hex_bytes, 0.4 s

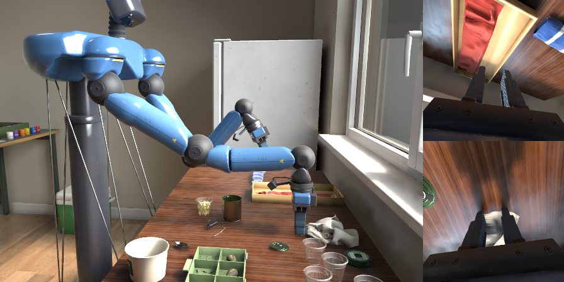R 272 451 1017, 0 100 -1, 18 1 98, 30. L 236 305 1406, 46 88 -8, -5 12 99, 30. Base. Camera 1215, 0 17 99, 100 0 0

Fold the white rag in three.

7FF80080080180F801D75800800800800800800AE5800800800
